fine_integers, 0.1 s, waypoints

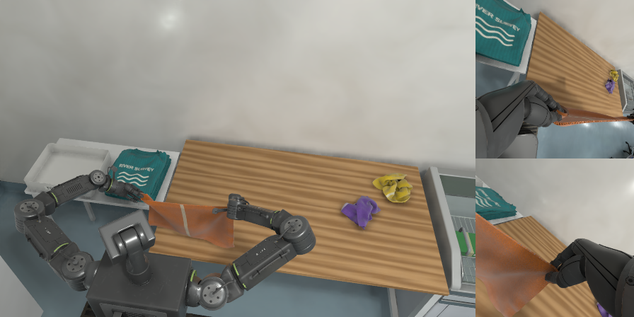R 524 -198 328, 13 9 -99, 99 6 14, 0, tips 13 31 105, 19 42 106, 2 37 105, -10 38 102, -23 73 92. L 535 188 325, -26 -93 -24, -71 2 70, 0, tips 10 -35 104, 19 -41 105, 4 -43 106, -11 -38 102, -24 -40 92. Base. Camera -454 -319 1651, 69 7 -72, 14 -99 3
52438,-19773,32843,21126,22649,2482,0,1303,3076,10497,1868,4223,10558,243,3742,10515,-1050,3814,10246,-2349,7349,9223,53484,18767,32461,15897,-9041,3454,0,1028,-3544,10424,1852,-4110,10521,393,-4274,10555,-1055,-3811,10174,-2352,-4040,9172,0,0,0

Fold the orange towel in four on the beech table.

52429,-19749,32861,21025,22714,2509,0,1761,6450,8669,1508,2319,9651,483,3014,10079,-1054,3825,10252,-2334,7301,9251,53476,18809,32467,15905,-9045,3453,0,1686,-6704,8539,1579,-2320,9554,423,-3269,9995,-1053,-3891,10170,-2341,-4111,9170,2,-35,-2
